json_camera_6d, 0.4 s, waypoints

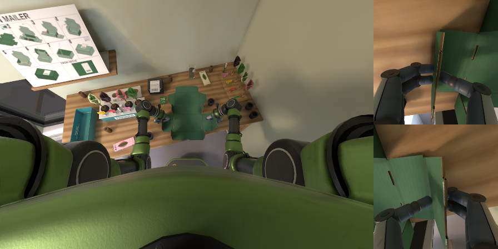R 206 -29 961, -5 37 93, 100 0 5, 4, tips 0 -15 126, 12 6 130, -12 6 130. L -180 -22 959, 5 37 93, 100 -3 -4, 3, tips 0 10 127, 12 -10 129, -12 -10 129. Base. Head 0 69. Camera 910, 0 -36 -93
{"right": {"position": [0.206, -0.029, 0.961], "rotation": [-0.015, -0.930, 0.368, 0.999, 0.003, 0.051], "gripper": 0.004, "thumb": [0.000, -0.015, 0.126], "index": [0.012, 0.006, 0.130], "middle": [-0.012, 0.006, 0.130]}, "left": {"position": [-0.180, -0.022, 0.959], "rotation": [-0.014, -0.929, 0.369, 0.999, -0.031, -0.041], "gripper": 0.003, "thumb": [0.000, 0.010, 0.127], "index": [0.012, -0.010, 0.129], "middle": [-0.012, -0.010, 0.129]}, "base": [0.000, 0.000, 0.000], "head": [-0.001, 1.200]}

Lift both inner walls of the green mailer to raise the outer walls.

{"right": {"position": [0.197, -0.027, 0.969], "rotation": [-0.019, -0.931, 0.364, 0.903, 0.141, 0.407], "gripper": 0.049, "thumb": [0.000, -0.033, 0.130], "index": [0.012, 0.036, 0.128], "middle": [-0.012, 0.036, 0.129]}, "left": {"position": [-0.172, -0.020, 0.966], "rotation": [-0.016, -0.932, 0.362, 0.902, -0.169, -0.397], "gripper": 0.048, "thumb": [0.000, 0.031, 0.129], "index": [0.012, -0.038, 0.129], "middle": [-0.012, -0.037, 0.129]}, "base": [0.000, -0.001, 0.000], "head": [-0.001, 1.199]}
